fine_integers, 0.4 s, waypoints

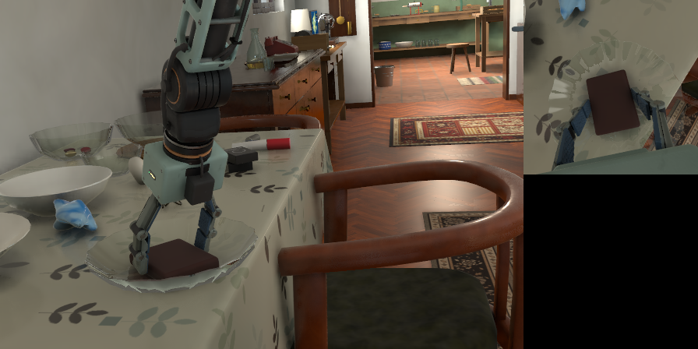R 336 -563 32, 2 -44 -90, -100 -5 0, 89. Camera 677 247 361, -51 -82 -25, -83 55 -9
33645,-56312,3236,20223,-19181,4750,8933

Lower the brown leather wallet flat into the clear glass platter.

33625,-56327,3053,20234,-19180,4730,12951
